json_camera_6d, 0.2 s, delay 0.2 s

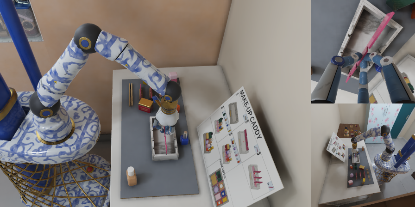R 41 113 1191, -5 62 78, 100 -1 8, 1, tips 0 -10 146, 7 4 145, -5 4 146. Base. Camera 1049, 2 -65 -76
{"arm": {"position": [0.041, 0.113, 1.191], "rotation": [-0.057, -0.786, 0.616, 0.997, -0.013, 0.075], "gripper": 0.001, "thumb": [0.000, -0.010, 0.146], "index": [0.007, 0.004, 0.145], "middle": [-0.005, 0.004, 0.146]}, "base": [0.000, 0.000, 0.000]}

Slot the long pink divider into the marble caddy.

{"arm": {"position": [0.041, 0.120, 1.195], "rotation": [-0.060, -0.775, 0.629, 0.997, -0.014, 0.077], "gripper": 0.000, "thumb": [0.000, 0.002, 0.139], "index": [-0.006, -0.003, 0.136], "middle": [0.009, -0.005, 0.135]}, "base": [0.000, 0.000, 0.000]}
